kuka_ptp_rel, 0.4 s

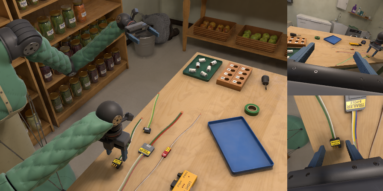R joints 76 8 -80 95 -104 99 -21, 683 213 50, 0 0 -100, 96 27 0, 58. L joints -30 29 74 128 -78 59 -31, 381 717 220, 98 -18 -7, -18 -98 4, 110. Torso joints 569. Camera 1231 -161 874, -55 53 -64, 73 69 -5

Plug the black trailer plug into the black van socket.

R: PTP_REL {A1 -0.92, A2 0.08, A3 -0.86, A4 -0.23, A5 -0.99, A6 -1.00, A7 -0.22}
